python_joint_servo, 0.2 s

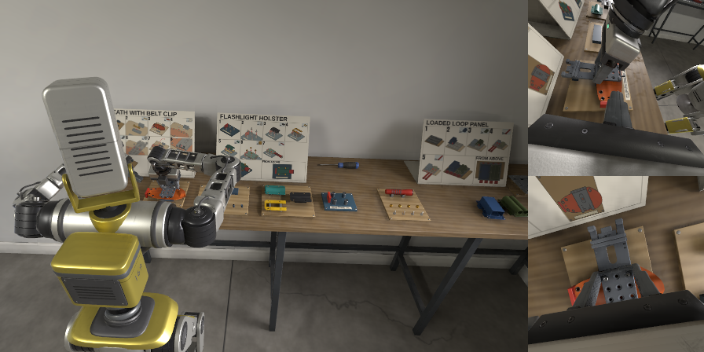R joints 86 13 -92 89 -113 82 78, 502 6 35, 34 0 -94, 0 -100 0, 56. L joints 53 40 -43 84 -68 85 -67, 470 116 88, -15 -81 -56, -98 18 0, 0. Torso joints 383. Base. Camera -571 -392 916, 80 0 -60, 3 -100 4
right.servo_j([1.501, 0.224, -1.606, 1.551, -1.974, 1.438, 1.357])
right.gripper.move(0.056)
left.servo_j([0.923, 0.701, -0.756, 1.471, -1.190, 1.475, -1.172])
left.gripper.move(0.000)
torso.move(0.383)
base.move(0.000, 0.000, 0.000)

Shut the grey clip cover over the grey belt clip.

right.servo_j([1.502, 0.221, -1.607, 1.543, -1.971, 1.440, 1.351])
right.gripper.move(0.050)
left.servo_j([0.924, 0.700, -0.756, 1.469, -1.190, 1.476, -1.173])
